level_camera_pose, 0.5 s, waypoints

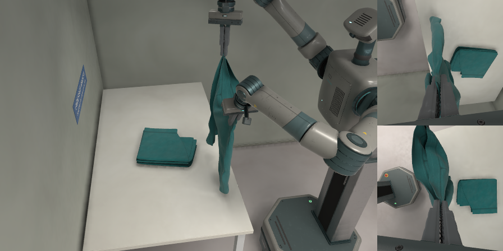R 143 575 1261, 0 99 -12, -96 4 27, 3. L 165 760 1029, -10 86 50, -98 -1 -19, 4. Base. Camera 2007, 0 60 80, 100 1 0
R536644565500599488404504527003 L541690507490586550402499481004 B500500500

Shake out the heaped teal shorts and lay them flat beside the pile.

R536646568503597477400503498003 L544680500495594535401500486004
